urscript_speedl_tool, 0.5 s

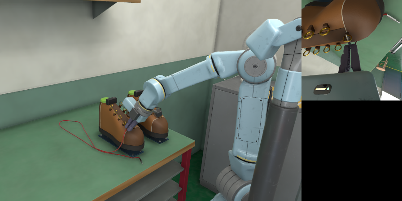R -59 441 865, -49 86 16, 64 48 -61, 5. Base. Camera 563, 2 36 93, 100 -5 0

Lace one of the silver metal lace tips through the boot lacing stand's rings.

speedl(in_tool([0.022, -0.001, -0.001, 0.00, 0.14, -0.01]), a=5)
rq_move(255)
set_base([0.000, 0.000, 0.000])
